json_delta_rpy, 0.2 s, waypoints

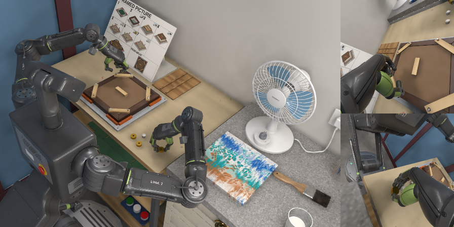R 373 -188 36, 1 0 -100, -60 80 -1, 17, tips 15 30 124, 24 61 125, 6 62 126, -9 40 58, -21 39 53. L 491 239 115, 0 0 -100, -68 73 0, 17, tips 16 -24 107, 17 -70 108, 6 -43 74, -10 -40 66, -21 -39 60. Base. Camera -358 -825 1191, 55 46 -70, 70 -71 8

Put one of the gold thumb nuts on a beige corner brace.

{"right": {"position": {"x": -2.4, "y": 40.2, "z": 28.2}, "rotation": {"roll": 0.1, "pitch": 0.4, "yaw": 5.3}, "grip": 0.02, "thumb": {"thumb_x": 1.1, "thumb_y": 12.4, "thumb_z": -3.1}, "index": {"index_x": -1.3, "index_y": -5.9, "index_z": -1.7}, "middle": {"middle_x": -0.1, "middle_y": -6.2, "middle_z": -2.3}, "ring": {"ring_x": -0.1, "ring_y": 1.0, "ring_z": -1.1}, "little": {"little_x": 0.1, "little_y": 0.9, "little_z": -1.2}}, "left": {"position": {"x": 0.1, "y": 0.3, "z": 0.0}, "grip": 0.19, "thumb": {"thumb_x": 0.0, "thumb_y": 0.1, "thumb_z": 0.0}, "index": {"index_x": -0.1, "index_y": -0.4, "index_z": -0.2}, "middle": {"middle_x": 0.0, "middle_y": -0.5, "middle_z": -0.3}, "ring": {"ring_x": -0.1, "ring_y": 0.0, "ring_z": -0.1}, "little": {"little_x": 0.2, "little_y": 0.0, "little_z": 0.1}}}
